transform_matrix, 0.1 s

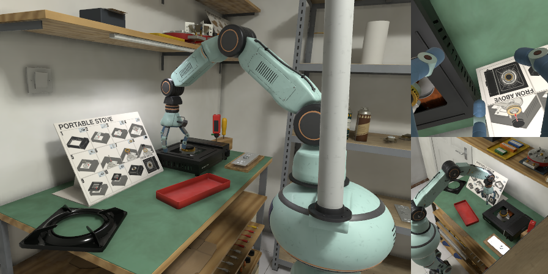R 584 -108 138, 1 1 -100, 76 64 1, 91, tips 0 -54 146, 46 27 146, -46 27 147. Base. Camera -96 848 443, 46 -86 -22, -88 -48 4
matrix: -0.645 0.764 0.010 0.584 0.765 0.645 0.005 -0.108 -0.002 0.011 -1.000 0.138; gripper: 0.091; thumb: 0.000 -0.054 0.146; index: 0.046 0.027 0.146; middle: -0.046 0.027 0.147
base: 0.000 0.000 0.000

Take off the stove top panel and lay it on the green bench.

matrix: -0.664 0.747 0.008 0.588 0.747 0.664 -0.004 -0.168 -0.009 0.003 -1.000 0.138; index: 0.047 0.027 0.146; middle: -0.047 0.027 0.146
